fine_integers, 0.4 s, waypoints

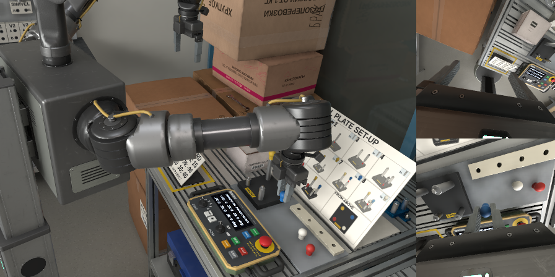R 554 -330 104, 0 0 -100, -20 -98 0, 23. L 552 189 376, 0 0 -100, 0 -100 0, 110. Base. Camera -219 -889 862, 54 65 -53, 79 -61 6
55357,-32995,10361,-31248,3211,77,2266,55178,18896,37610,-31411,-1,14,11000,0,0,0

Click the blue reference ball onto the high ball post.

61791,-27267,14790,-31247,3201,38,0,55128,18885,37638,-31418,10,9,11000,-2,1,4
